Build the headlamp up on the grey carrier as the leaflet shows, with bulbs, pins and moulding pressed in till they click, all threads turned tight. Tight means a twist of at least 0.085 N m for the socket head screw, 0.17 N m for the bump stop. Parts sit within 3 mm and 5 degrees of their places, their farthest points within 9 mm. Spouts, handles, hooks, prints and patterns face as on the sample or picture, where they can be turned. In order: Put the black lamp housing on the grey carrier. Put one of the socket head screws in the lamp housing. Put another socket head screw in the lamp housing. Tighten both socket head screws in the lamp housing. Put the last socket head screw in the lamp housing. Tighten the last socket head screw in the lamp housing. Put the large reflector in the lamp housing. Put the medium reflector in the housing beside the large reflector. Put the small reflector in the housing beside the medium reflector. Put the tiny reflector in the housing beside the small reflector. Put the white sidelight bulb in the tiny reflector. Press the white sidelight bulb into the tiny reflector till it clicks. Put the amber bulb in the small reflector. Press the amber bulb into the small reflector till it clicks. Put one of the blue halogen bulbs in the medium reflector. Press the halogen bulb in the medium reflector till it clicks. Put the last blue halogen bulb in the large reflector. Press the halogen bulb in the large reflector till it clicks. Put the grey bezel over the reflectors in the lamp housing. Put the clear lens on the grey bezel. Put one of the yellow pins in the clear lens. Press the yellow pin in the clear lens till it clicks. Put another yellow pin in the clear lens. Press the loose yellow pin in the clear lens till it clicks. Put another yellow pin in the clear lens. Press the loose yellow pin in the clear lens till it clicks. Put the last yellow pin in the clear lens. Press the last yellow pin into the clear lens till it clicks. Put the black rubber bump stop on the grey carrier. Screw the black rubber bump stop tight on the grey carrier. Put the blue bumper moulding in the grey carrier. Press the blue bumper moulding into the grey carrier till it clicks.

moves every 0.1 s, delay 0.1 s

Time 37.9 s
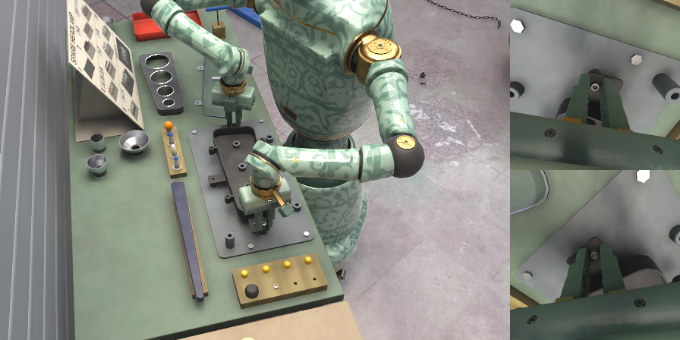C546 R484765549500600500598500478014e431695596 L504765458500600500413500451015e576708461

L501499500500445500500e499489499
L500499500500446500500
L500499500500446500500
L500499500500446500500
L501499500500446500500
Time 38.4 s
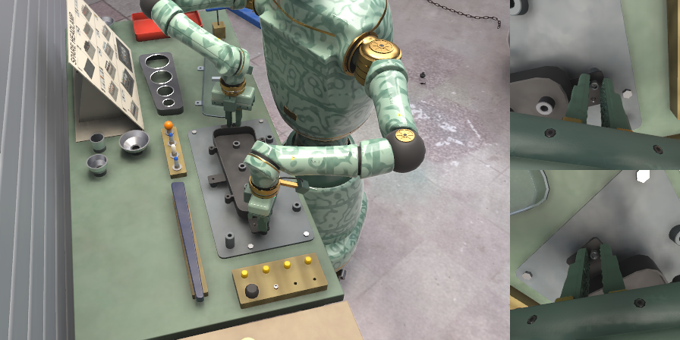C546 R484765549500600500598500478014e431695596 L504764458500600500492500400015e576703461

L501500500500445500500
L500499501500445500500
L500499501500446501500
L501499500500446501500
L501499500500446500500e499489501
